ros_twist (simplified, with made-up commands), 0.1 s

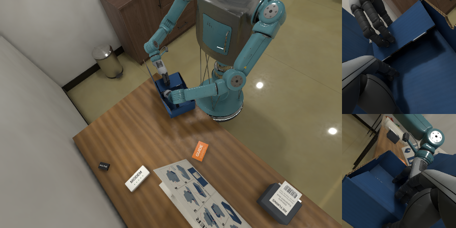R 468 -90 69, 10 23 -97, 36 90 25, 52, tips 15 12 124, 21 80 125, 4 80 126. L 531 21 15, 1 -2 -100, 0 100 -2, 96, tips 16 12 123, 21 -104 125, 4 -107 125. Base. Camera 821 547 960, -21 -43 -88, -74 66 -14

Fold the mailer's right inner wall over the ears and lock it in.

right_twist: {linear: {x: 0.003, y: 0.012, z: -0.028}, angular: {x: -0.65, y: 0.27, z: -0.02}}
right_gripper: {position: 0.049}
right_thumb: {thumb_x: 0.000, thumb_y: 0.000, thumb_z: 0.000}
right_index: {index_x: 0.000, index_y: 0.000, index_z: 0.000}
right_middle: {middle_x: 0.000, middle_y: 0.000, middle_z: 0.000}
left_twist: {linear: {x: 0.000, y: 0.000, z: 0.000}, angular: {x: 0.00, y: 0.00, z: 0.00}}
left_gripper: {position: 0.096}
left_thumb: {thumb_x: 0.000, thumb_y: 0.000, thumb_z: 0.000}
left_index: {index_x: 0.000, index_y: 0.000, index_z: 0.000}
left_middle: {middle_x: 0.000, middle_y: 0.000, middle_z: 0.000}
cmd_vel: {linear: {x: 0.000, y: 0.000}, angular: {z: 0.00}}
